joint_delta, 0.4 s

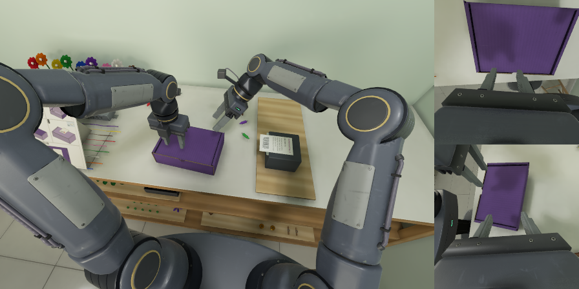R joints -12 54 22 64 2 71 -70, 512 97 903, -25 55 -79, 97 19 -18, 63. L joints -9 16 -4 107 -22 61 9, 413 222 880, -2 0 -100, -12 -99 0, 44. Torso joints 398. Base. Camera 45 13 1403, 59 10 -80, 17 -98 0

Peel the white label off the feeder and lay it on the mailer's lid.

R411506464400350690389479 L561598523311517639240486 B500500500
